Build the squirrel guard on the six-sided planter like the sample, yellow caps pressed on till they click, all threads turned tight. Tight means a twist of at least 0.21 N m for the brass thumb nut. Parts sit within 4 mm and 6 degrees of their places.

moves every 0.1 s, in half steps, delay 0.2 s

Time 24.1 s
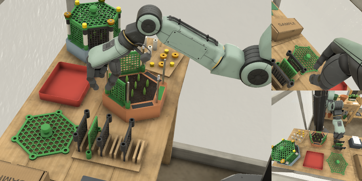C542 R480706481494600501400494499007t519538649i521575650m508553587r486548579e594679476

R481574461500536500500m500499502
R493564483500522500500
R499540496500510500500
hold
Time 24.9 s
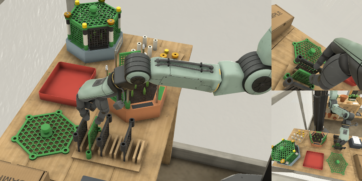C542 R473724467495600502407495536006t520538649i521575650m508552589r486548580e591678468

Ri500499500
R500510500t500501500i500498500
R500526500t500505499i501494499m500500499r500500499
R500534500t500502500i500498500m499500500r500501500
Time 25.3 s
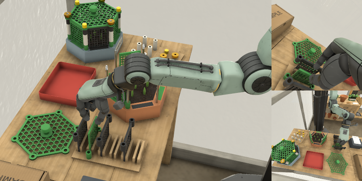C542 R473726467495600502407495536006t520538649i521574650m508552589r486548580e591678468

R500534500t500503499i500497499
R502522500t500499500i500502500r500500501
R502508500
Rt500499501
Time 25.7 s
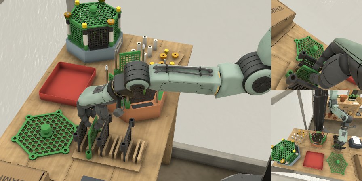C542 R473732467496600502407495536001t520541648i521570650m508552589r486549579e591678468

R500500500
Rt500499500
Rt500503500i500498500
Rt500505500i500497501
hold
Rt500504500i501495500
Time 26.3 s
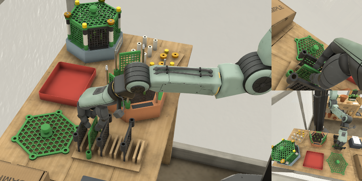C542 R473732467495600502407495536003t520540648i522572650m507552589r486548580e592678468

Rt500504500i501493500
Rt500504500
R500482500t500504499i500495498r500500499
R500458500t501510496i501490495m501500497r500500497
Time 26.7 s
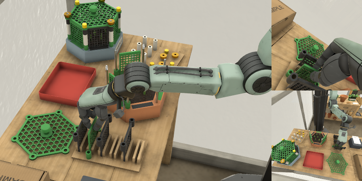C542 R473732467495600502407495536000t520545649i522568651m507552589r486548580e592678468

R500428500t502516494i503486494m501500496r500500496
R502402502500502500500t502517494
R510390511t502517494i503484494m500500496r500500497
R522390521m500500496r500500497
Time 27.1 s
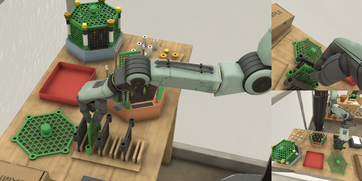C542 R473723467495600502407495536000t520546649i522566651m508552587r486548577e591678468

R538400536t502516495m500500496r500500497
R555412550t502515495m500500496r500501497
R567430560m500500496r500501497
R574444569
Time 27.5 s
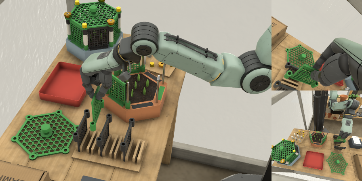C542 R478700472494600502407494537000t520547648i523566651m508552582r486548574e590678469

R579454574m500501497r500501497
R582462576
R582468576500502498500
R584470575m500501499r500501498
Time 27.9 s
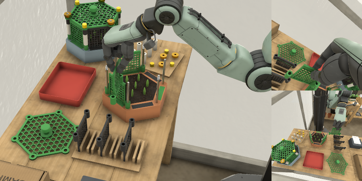C542 R494686486494600502407494537000t520547648i523566651m508553578r486550570e597681474

R584470577
R584472577
R584486575
R579508572502502498500
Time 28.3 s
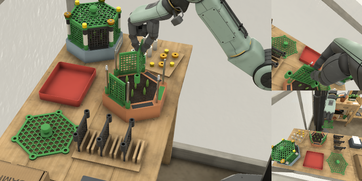C542 R512679503494600501407494537000t520547648i523566651m508554576r486551567e606683478

R558530553
R529546526
R510538509
hold
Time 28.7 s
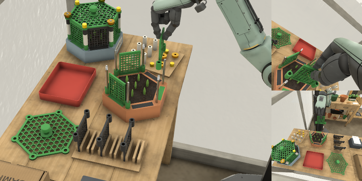C542 R529680517494600501408494538000t520547648i523566651m508554576r486551567e616684480

hold
Rt503515495r500501500
R500500500
R502504500502506502500
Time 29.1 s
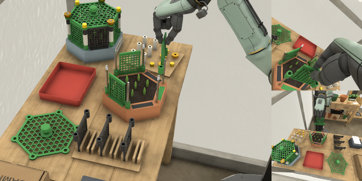C542 R530685518495600502408495538000t520547648i523566651m508554576r486551567e619685478

R504510499507512505500
R504512497507510505500
R502516498503506504500
R500518500
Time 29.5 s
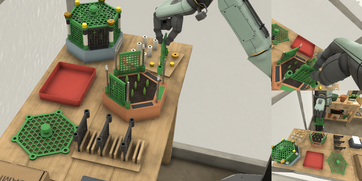C542 R530686519494600505410492542000t520547648i523566651m508554576r486552567e622685476

R500518500
R500516500
R500516500
R502512500
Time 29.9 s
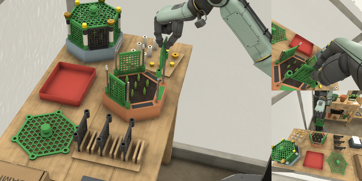C542 R530690518492600506411490544000t520547648i523566651m508554576r486552567e626686474

hold
R500500500
hold
hold
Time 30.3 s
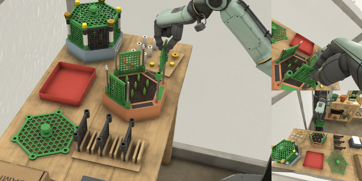C542 R530692518492600506411490544000t520547648i523566651m508554576r486552567e627686473

R500514500t504515495
R500536500
R500556498
R500568498
R500574500
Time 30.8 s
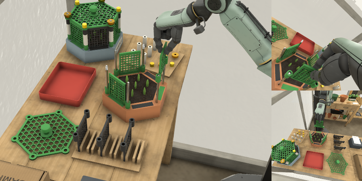C542 R530696518492600506411491544000t520547648i523566651m508554576r486552567e629686472

R502576500
R502564500
R500548500
R500528500
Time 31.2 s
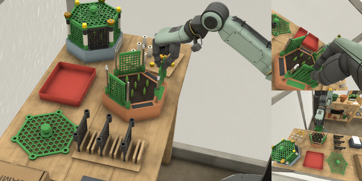C542 R530712518493600506411491544000t520547648i523566651m508554576r486552567e636685469

hold
hold
hold
hold
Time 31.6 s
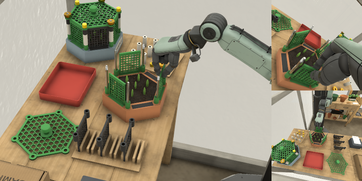C542 R530719518492600506411490544000t520547648i523566651m508554576r486552567e638685468

R500500500t503510497i501489496
R500502500t501502499i500497499
R500500500t500499500i500501500
R500494500
R500472500i500501500
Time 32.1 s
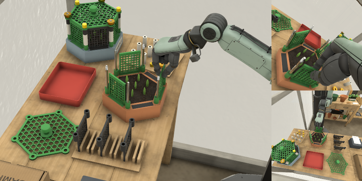C542 R530719518492600506411490544000t520546649i523567651m508554576r486552567e638685468

R499448504t500499500
R494428527498504500500t501496500i500503500
R487426555496508501500t500491500i499508499m500499505r500498504
R480456586494512499500t499490500i498510499m500498509r500497507
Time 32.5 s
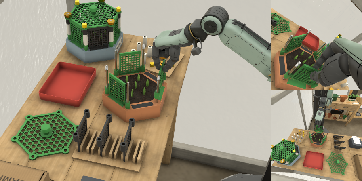C542 R530711519492600506411490545000t520545649i523569651m508554576r486552567e637685468

R478490609494512499500t499492500m500499509r500497509
R475510618494512501500m500501505r500499507
R477518615496512501500m500500503r500500505
R478526613496512501500m500499504r500500503
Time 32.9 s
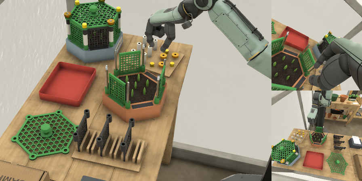C542 R526704539492600502415492552012t520534649i521578650m508553585r486549575e622685477

R478536609498512502500
R479552603498514502500
R481568592496514503500
R484586572496512503500
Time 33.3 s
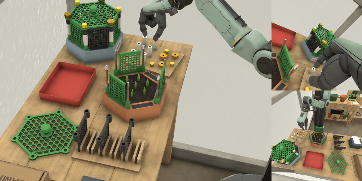C542 R520711564491600498420494560013t520534649i521579650m508552589r486549579e611682491

R490598548498512502500
R496590523500510502500
R499568506
R502536498502502502500
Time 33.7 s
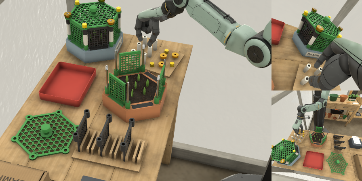C542 R517730578490599495426496567013t520534649i521579650m508552589r486549579e605679499

R501512496
R500502498
hold
hold
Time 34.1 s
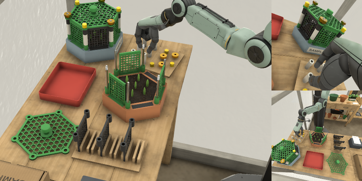C542 R517736579489599496427495568013t520534649i521579650m508552589r486549579e605679499

hold
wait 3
R500514498
R501528496
R501532496
